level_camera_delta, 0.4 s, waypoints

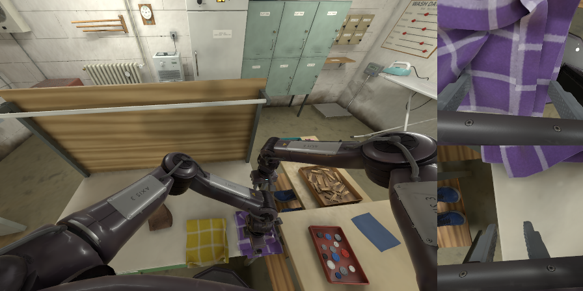R 204 664 371, 0 100 -1, -99 0 -13, 36. L 141 737 167, 0 100 -1, 13 -1 -99, 107. Base. Head 9 45. Camera 1551, 0 71 71, 100 0 0

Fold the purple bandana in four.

R500501501 L497502517499500500501 B500500500
